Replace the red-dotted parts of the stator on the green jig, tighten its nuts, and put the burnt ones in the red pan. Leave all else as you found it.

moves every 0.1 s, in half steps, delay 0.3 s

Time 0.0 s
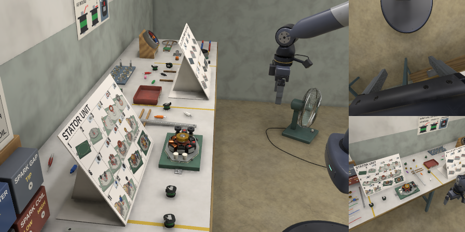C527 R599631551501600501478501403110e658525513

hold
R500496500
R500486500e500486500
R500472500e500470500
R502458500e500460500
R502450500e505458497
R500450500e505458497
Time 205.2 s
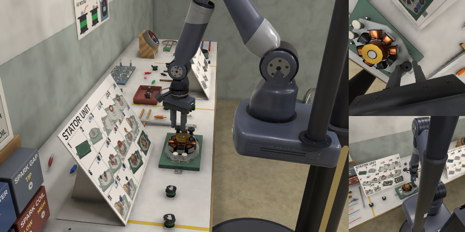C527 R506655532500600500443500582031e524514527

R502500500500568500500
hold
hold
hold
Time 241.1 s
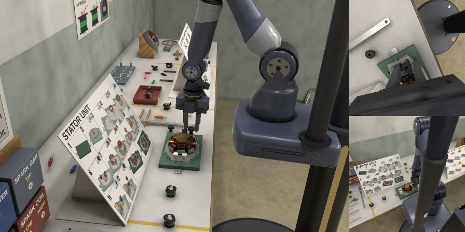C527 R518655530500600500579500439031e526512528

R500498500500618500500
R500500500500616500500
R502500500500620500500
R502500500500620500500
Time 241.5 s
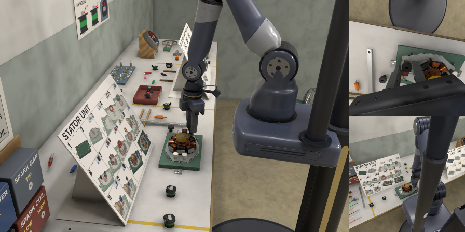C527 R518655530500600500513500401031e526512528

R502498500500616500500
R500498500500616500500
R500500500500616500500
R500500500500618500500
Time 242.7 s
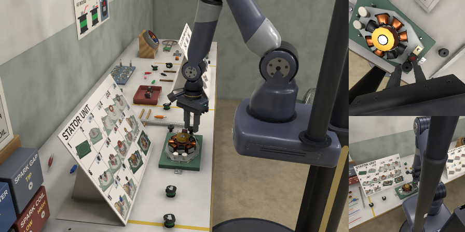C527 R518655530500600500444501583031e526512528

R502500500500524500500
hold
hold
R502500500500450500490
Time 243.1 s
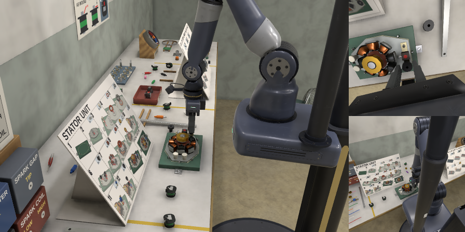C527 R518655530500600500505500600031e526512528

R501500502500400500500
R500500502500382500500
R502500500500380500500
R502500500500380500500
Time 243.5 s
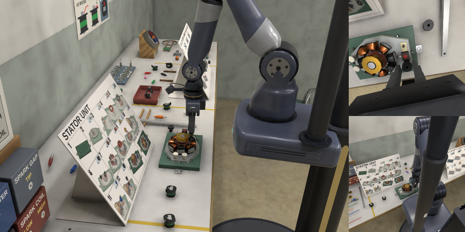C527 R518655530500600500470500595025e526512528

R502500500498382500500
R502500500498382500500
R502500500500380500500
R502500500500384500500
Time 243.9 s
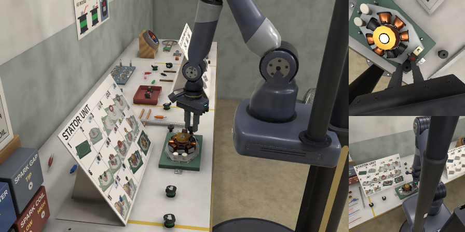C527 R518655530500600500411500546024e527512528

R502500500500380500500
R502500500500380500500
R502500500500380500500
R502500500500384500500
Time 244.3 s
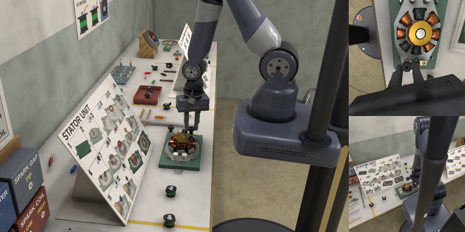C527 R518655530500600500413500450024e527512528

R502500500500380500500
R502500500500380500500
R502500500500380500500
R502500500500380500500
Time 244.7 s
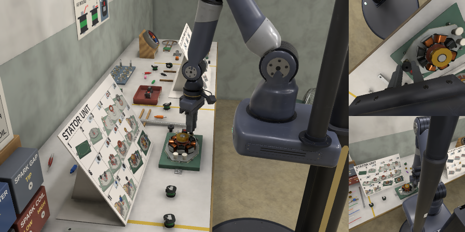C527 R518655530500600500485500401024e527512528

R502500500500382500500
R502500500500380502500
R502500500500382502500
R502500500502384500500
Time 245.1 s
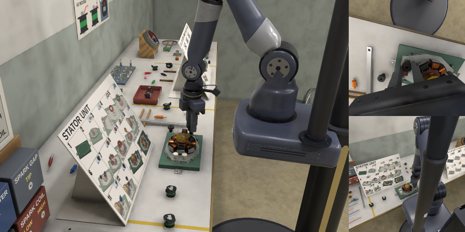C527 R518655530501600500568499426024e527512528

R502500500502382500500
R502500500500380502500
R502500500500382500500
R502500500500382500500
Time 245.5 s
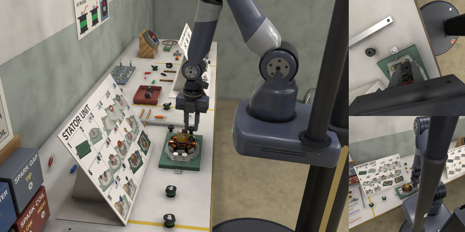C527 R518655530500600500600500495024e527512528

R502500500500396500514
R502500500500480500506
R500500500500570500500
R500498500500612500500
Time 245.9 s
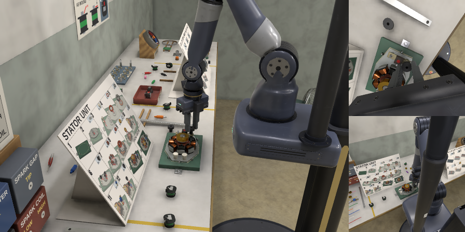C527 R518655530500600500561500579028e527512528

R500498500500616500500
R502500500500616500500
R502500500500620500500
R500500500500618500500
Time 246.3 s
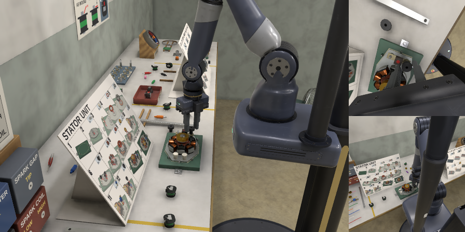C527 R518655530500600500594500534030e527512528

R500498502500616500500
R502498500500618500500
R502500500500618500500
R500500500500618500500
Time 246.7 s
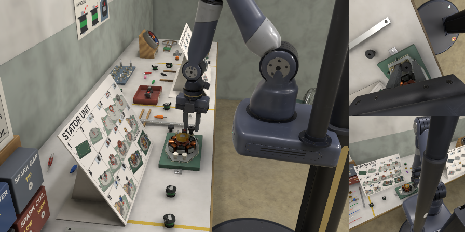C527 R518655530500600500585500448030e527512528

R500500500500620500500
R502500500500618500500
R502500500500620500500
R502498500500620500500
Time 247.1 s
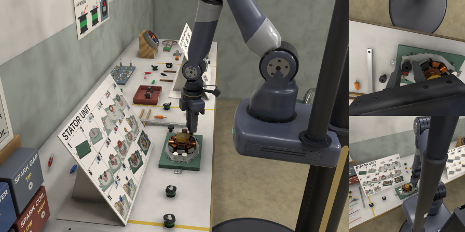C527 R518655530500600500503500400030e527512528

R500498500500618500500
R500500500500618500500
R502500500500618500500
R502500500500618500500
